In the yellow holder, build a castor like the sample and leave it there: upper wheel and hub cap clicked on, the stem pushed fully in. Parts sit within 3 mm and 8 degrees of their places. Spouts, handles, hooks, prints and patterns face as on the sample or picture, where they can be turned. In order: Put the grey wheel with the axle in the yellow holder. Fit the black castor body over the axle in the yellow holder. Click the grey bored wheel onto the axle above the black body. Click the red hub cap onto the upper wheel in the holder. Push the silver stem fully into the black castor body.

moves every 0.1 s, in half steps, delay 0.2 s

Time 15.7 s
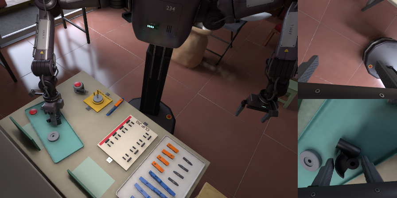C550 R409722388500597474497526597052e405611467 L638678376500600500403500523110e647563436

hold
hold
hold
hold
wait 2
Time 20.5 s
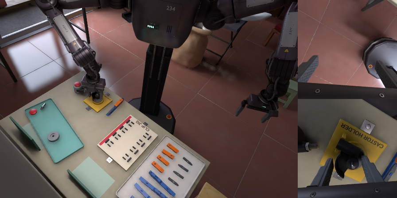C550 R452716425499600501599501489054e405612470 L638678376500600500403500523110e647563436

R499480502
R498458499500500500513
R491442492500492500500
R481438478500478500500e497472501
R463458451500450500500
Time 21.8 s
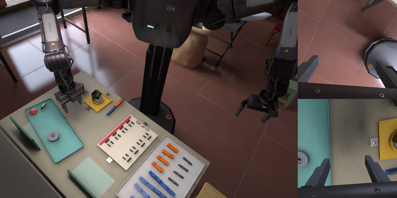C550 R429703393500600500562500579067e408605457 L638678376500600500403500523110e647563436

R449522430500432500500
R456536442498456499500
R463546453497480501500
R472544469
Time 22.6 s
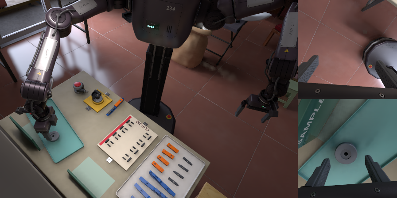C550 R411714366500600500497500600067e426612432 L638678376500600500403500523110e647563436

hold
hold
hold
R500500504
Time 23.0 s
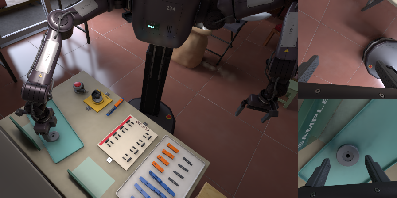C550 R410715365500600500497500600067e427612431 L638678376500600500403500523110e647563436

hold
R499500506
hold
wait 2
R503514502
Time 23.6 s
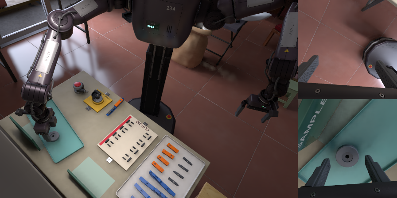C550 R410716365500600500497500600067e427612431 L638678376500600500403500523110e647563436

R505530503
R502536504
R501532503
R501518503
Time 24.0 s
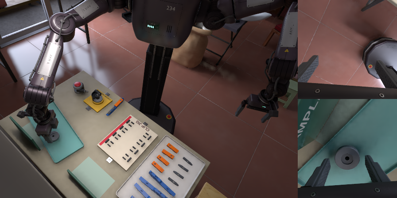C550 R411720366500600500497500600067e429615430 L638678376500600500403500523110e647563436

hold
hold
R500498504500500500473
hold
hold
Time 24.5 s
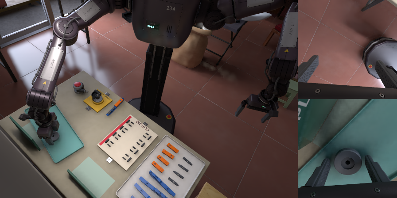C550 R411724365500600500497500600067e431618429 L638678376500600500403500523110e647563436

hold
hold
hold
hold
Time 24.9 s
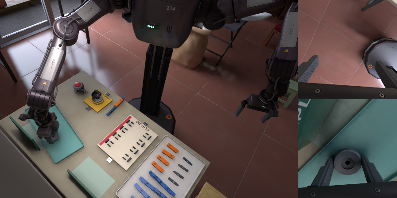C550 R411724365500600500497500600051e432618429 L638678376500600500403500523110e647563436

hold
hold
hold
R501496506
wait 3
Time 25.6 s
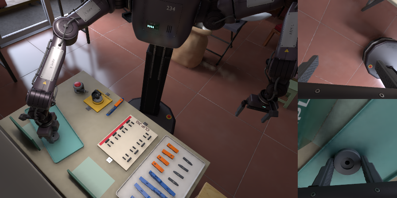C550 R411723365500600500497500600050e431618429 L638678376500600500403500523110e647563436

R502478504
R503454507
R511428521
R527416540
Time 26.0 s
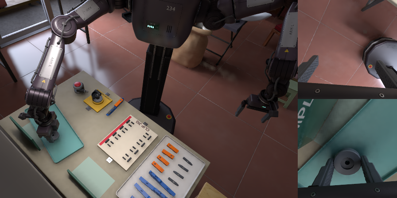C550 R411720365500600500497500600050e430617430 L638678376500600500403500523110e647563436

R544434565500502500500
R559462587501504498500
R568484595501504498500
R571496594501504498500
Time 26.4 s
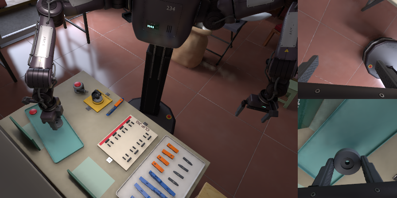C550 R418705376499600499498501600050e417606442 L638678376500600500403500523110e647563436

R572502597
R572502597501504498500e480500551
R571500598e485496543
R571500598502502501500
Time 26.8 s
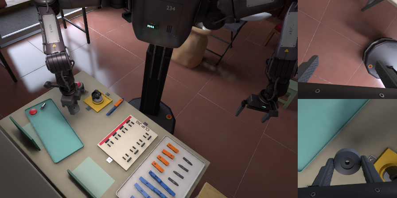C550 R434704397500600499501501600050e408605458 L638678376500600500403500523110e647563436

R569500593500502500500
R563500584501504498500
R545506564
R528512541
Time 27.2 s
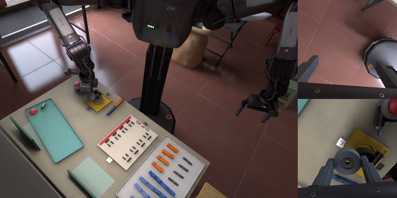C550 R449704418499600499503501600050e405605468 L638678376500600500403500523110e647563436

R513508520
hold
hold
hold
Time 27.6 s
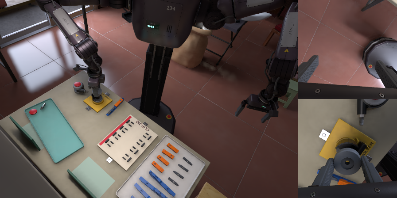C550 R455706425500600500504500600050e404607470 L638678376500600500403500523110e647563436

hold
hold
R498500499
hold
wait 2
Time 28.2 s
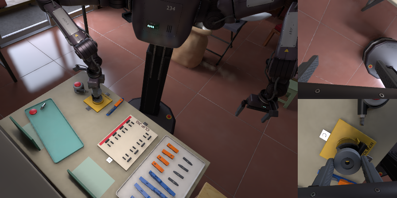C550 R455706425500600500504500600050e404607470 L638678376500600500403500523110e647563436

R499508502
R498516503498500499500
R499520502
R498520503
R501520503
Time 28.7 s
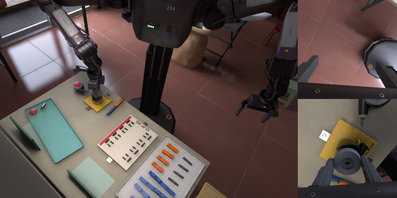C550 R454708425500600500504500600050e404607470 L638678376500600500403500523110e647563436

R501520503
R501520503
R499526502
R499528502
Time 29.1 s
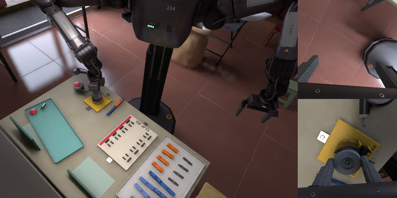C550 R454711425500600500504500600050e405609469 L638678376500600500403500523110e647563436

hold
hold
R499514502
R499502502498502499513e501494498
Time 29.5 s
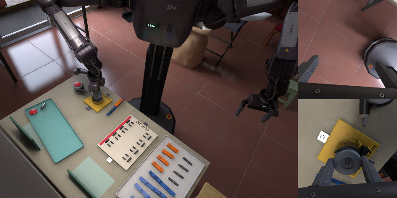C550 R454711425500600500504500600050e405609468 L639678376500600500403500523110e647563436

R499500502
R501500503
hold
hold
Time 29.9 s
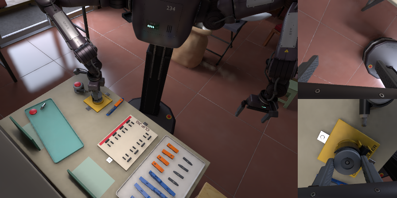C550 R454711425500600500505500600050e405608468 L638678376500600500403500523110e647563436

hold
hold
hold
R499478502500500500479
R491460499
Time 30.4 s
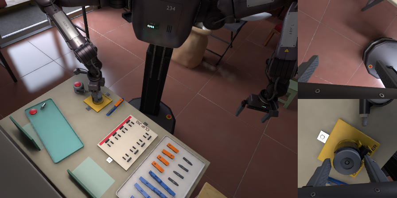C550 R455711425500600499505501600063e405608469 L638678376500600500403500523110e647563436

R459458491500498500500
R424466478500496500500
R402482472500496500500
R391496467
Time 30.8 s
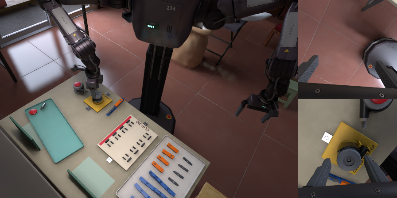C550 R451705423500600499504501600063e404605473 L638678376500600500403500523110e647563436

R387500465500496500500
R389500466
R388498468499496502500
R390498469e500494477
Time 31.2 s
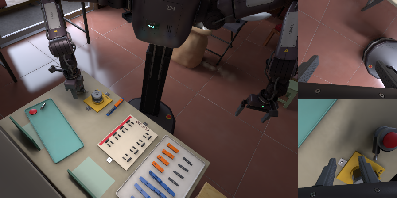C550 R427703416501600500501500600042e403604479 L638678376500600500403500523110e647563436

R391502467502496501500
R394504466
R402516472499498502500
R414528475499498502500
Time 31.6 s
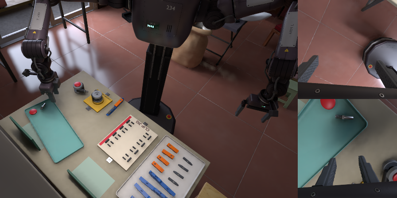C550 R403703408501600500498500600042e403603475 L638678376500600500403500523110e647563436

R429540482499498502500
R442548483
R457544490
R474534493
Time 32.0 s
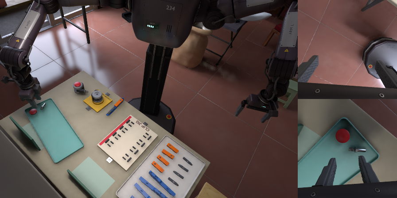C550 R383709402501600500497500600042e406606464 L638678376500600500403500523110e647563436

R488518497
hold
R501498503
R501498503
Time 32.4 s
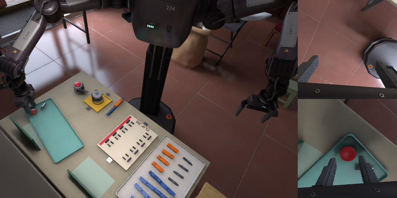C550 R376717399500600500497500600042e409611456 L638678376500600500403500523110e647563436

hold
hold
hold
hold
hold
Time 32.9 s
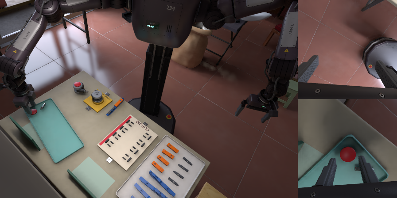C550 R376717399500600500497500600042e409611457 L638678376500600500403500523110e647563436

R502512504
R504526505
R504532505
R501526503
R501514503
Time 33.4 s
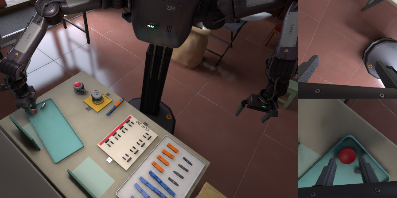C550 R377721400500600500497500600042e409613456 L638678376500600500403500523110e647563436

hold
hold
R501498503500500500481
hold
hold
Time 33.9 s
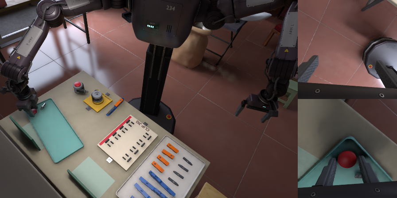C550 R377724400500600500497500600042e410615455 L638678376500600500403500523110e647563436

hold
hold
hold
R502480504
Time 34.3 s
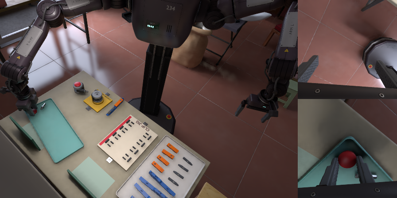C550 R377724400500600500497500600033e411615454 L638678376500600500403500523110e647563436

R504456505
R516430508500498500500e482456529
R536416513500494500500
R565430524500484500500
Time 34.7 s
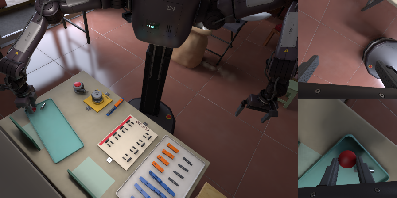C550 R377717400500600500496500600033e409612457 L638678376500600500403500523110e647563436

R591456531500472500500
R604480534501470498500
R608494535501472498500
R610500536501472498500
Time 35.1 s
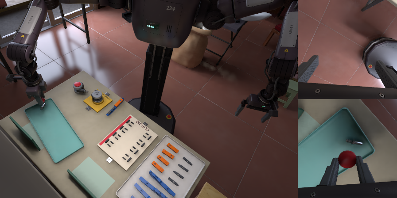C550 R393704405499600500481500598033e404603471 L638678376500600500403500523110e647563436

R609500537501474498500
R609500537500474500500e497496508
R609500537500474500500
R609500537501474498500
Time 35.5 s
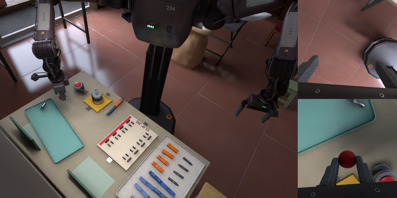C550 R417704413500600500461500592033e403603478 L638678376500600500403500523110e647563436

R609500537501474498500
R604500534500476500500
R595500533500478500500
R570504525501480498500
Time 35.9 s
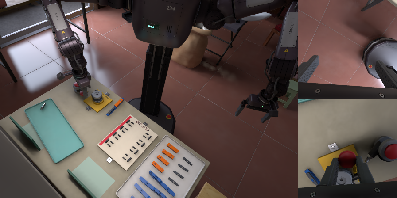C550 R442704421499600500443500582033e403604477 L638678376500600500403500523110e647563436

R544508516501486498500e506502468
R519506507e502498482
R503502502498498499500e499498497
R498500503
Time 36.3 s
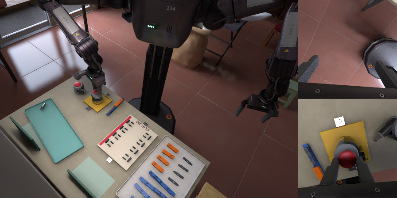C550 R456705426499600500433499575033e404605469 L638678376500600500403500523110e647563436

hold
hold
hold
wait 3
R498508499
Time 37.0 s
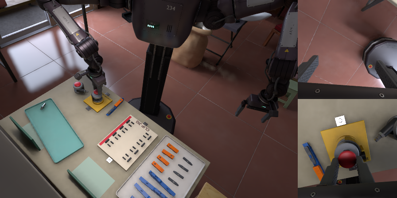C550 R455705426500600500433500574033e404605469 L638678376500600500403500523110e647563436

R497516498
R498520499
R500520500
R499520502
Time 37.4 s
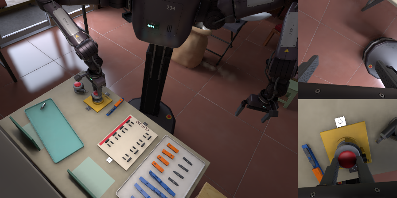C550 R455708425500600500433500574033e404605468 L638678376500600500403500523110e647563436

R497526501
hold
R497528501
hold
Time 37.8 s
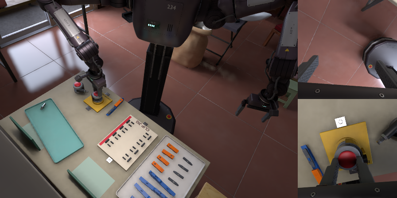C550 R455708425499600499433500574033e405606468 L639678376500600500403500523110e647563436

hold
R499514502
R499502502501502498514
R499500502
R499500502
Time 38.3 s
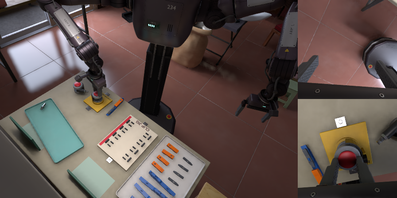C550 R455708425499600500433500574033e405606468 L638678376500600500403500523110e647563436

hold
hold
hold
hold
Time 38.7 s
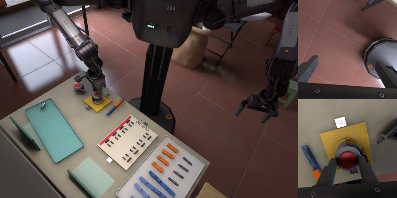C550 R455708425500600500434500575047e405606468 L638678376500600500403500523110e647563436

hold
hold
hold
R500500504
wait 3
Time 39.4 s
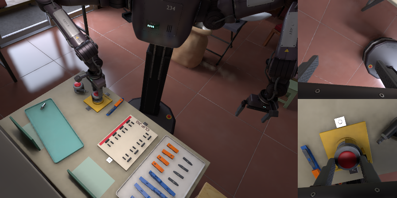C550 R455709425500600500434500575047e405606468 L638678376500600500403500523110e647563436

R493480500500498500479 L491498506499498502460
R480464497500494500500 L480498509500496504460
R446470488497484501500 L470496514500492507460
R412484478496472502500 L458496518499490509500
R392494473496466502500 L446496523500488512460
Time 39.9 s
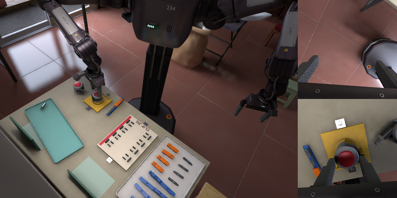C550 R453704425500600500432500573042e404605471 L636678376498600500402498522110e648563437

R387498469496466502500 L435496525500484514460
R387500469495468504500 L431496528499482516460
R387500469495468504500 L428496528501482517460
R389498470496466502500 L428494528501482517460e508510514
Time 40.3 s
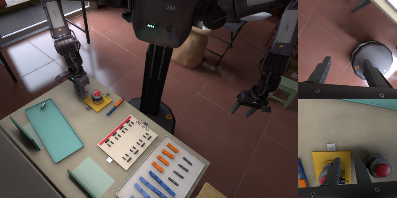C550 R431702419499600497417500555026e403603481 L625677381489599499401490512055e650565441

R390500472494466501500e500492493 L430494529502482515500e506510513
R398512474493468503500 L433496529504484517500e508514510
R407520475495470504500 L436496526504486517500
R423536480498478503500 L447496521503488514500
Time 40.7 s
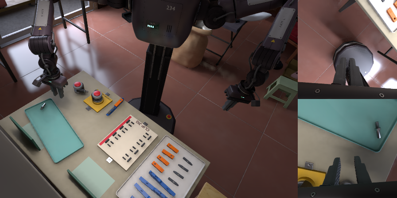C550 R406703411499600494406501533026e402602483 L609677386478597498403477498000e652567445

R440544483 L459498517503490511500
R457544490500498500500 L473498514500492507500
R474534493500498500500 L483498508500496504500
R489518498 L493498507501498503500
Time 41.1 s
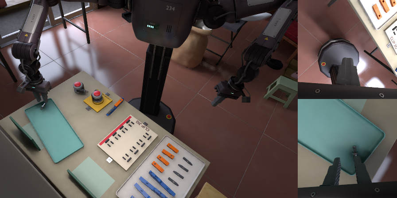C550 R388710406499600491402500518026e403603475 L596676391468595497406468488000e654570447

R499504502
hold
L502500501
hold
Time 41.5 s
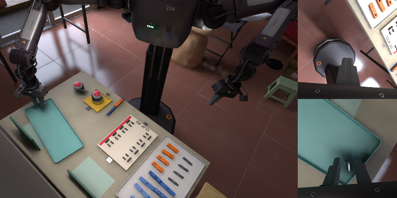C550 R384715405499600491401500517026e404605471 L593676392466594497407466486000e654570448

hold
R502498501
hold
R503496502
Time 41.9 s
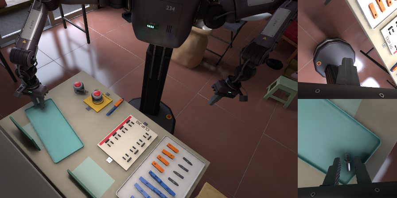C550 R384715405499600491401500517026e404605472 L593676392466594497407466486000e654570448

hold
R502498501
hold
R500508500
R500524500497502501500
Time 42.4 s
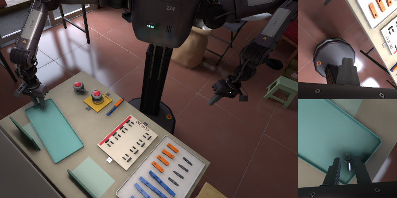C550 R385715405499600491401500517026e404605472 L594676392466594497407466486000e654570448

R500536500
R498538499
R499526497
R501510498
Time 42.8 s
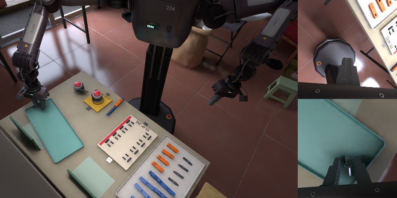C550 R384721405498600490402500518026e404607470 L594676392466594497407466486000e654570448

hold
hold
R501496503500500500474
R501498503
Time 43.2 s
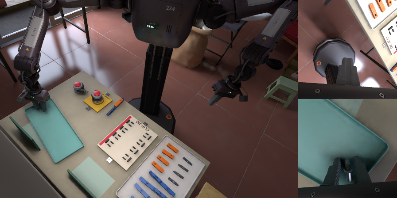C550 R384724404498600490402500518026e405609468 L593676392466594497407466486000e654570448

hold
hold
hold
hold
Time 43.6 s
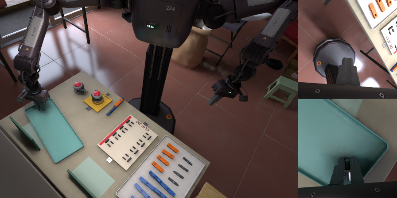C550 R384724404498600490402500518009e405609468 L593676392466594497407466486000e654570448

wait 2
Le506512499
Le514530504
Le519542507
Le517546503
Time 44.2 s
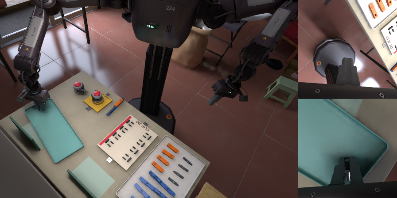C550 R384724404499600490402500518008e405609468 L593676392466594497407466486000e654571448

Le515544502
Le514542504
Le512540503
Le509536501
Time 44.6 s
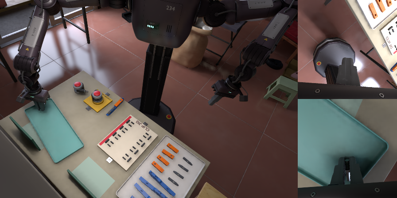C550 R384724404498600490402500518008e405609468 L594676392466594497407466486000e658579450

Le507532500
Le507532500
Le506530499
Le504528498
